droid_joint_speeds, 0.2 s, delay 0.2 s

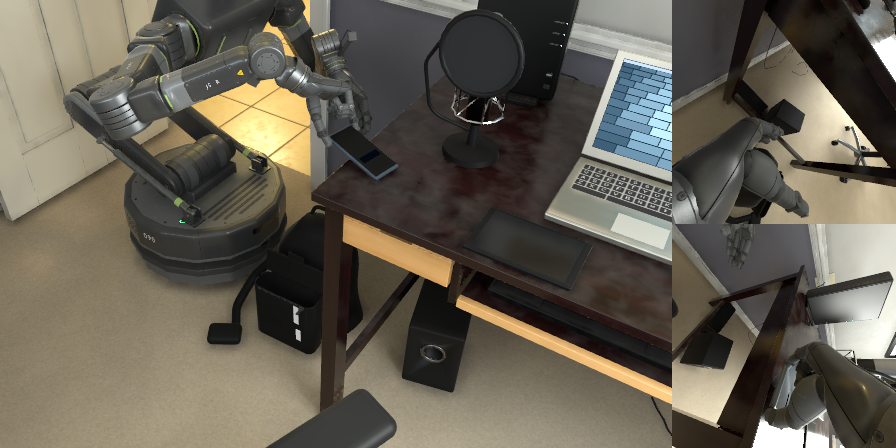R joints 125 61 -75 101 96 -60 -48, 666 -243 802, 57 -12 -82, 21 98 0, 43, tips 15 7 125, 15 86 125, 6 44 67, -10 40 59, -21 39 54. L joints 43 22 -29 143 -161 92 -55, 509 50 638, 35 -85 -39, -65 -52 56, 96, tips 15 12 123, 21 -106 124, 4 -106 125, -13 -107 122, -28 -104 102. Torso joints 17. Camera 1256 -1209 1506, -40 65 -64, 84 54 2

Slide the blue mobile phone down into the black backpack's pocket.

[0.23, -0.32, 0.12, -0.62, 0.25, -0.50, -0.12, 0.70, 0.000, 0.000, 0.000, 0.000, 0.000, 0.000, 0.000, 0.000, -0.007, 0.000, 0.000, 0.000, 0.000, 0.000, 0.000, 0.00, 0.00, 0.00, 0.00, 0.00, 0.00, 0.00, 0.00, 0.000, 0.000, 0.000, 0.000, 0.000, 0.000, 0.000, 0.000, 0.000, 0.000, 0.000, 0.000, 0.000, 0.000, 0.000, 0.000]
